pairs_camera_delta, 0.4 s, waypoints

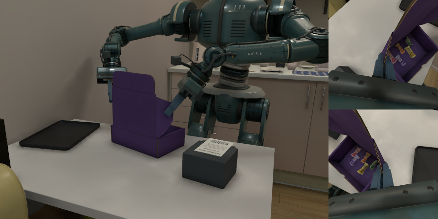R -186 -39 1004, 9 91 -40, -98 2 -17, 3. L 14 5 845, -62 76 18, -2 -25 97, 3. Base. Camera 377, 1 -97 -26

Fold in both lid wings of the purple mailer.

R: position x=+13 y=+2 z=+0 rotation rx=-0.1 ry=+16.8 rz=+3.6 grip=+2 | L: position x=-3 y=-3 z=+12 rotation rx=+0.3 ry=-17.0 rz=-4.7 grip=+2 | base forward=+0 left=+0 turn_left=+0.0
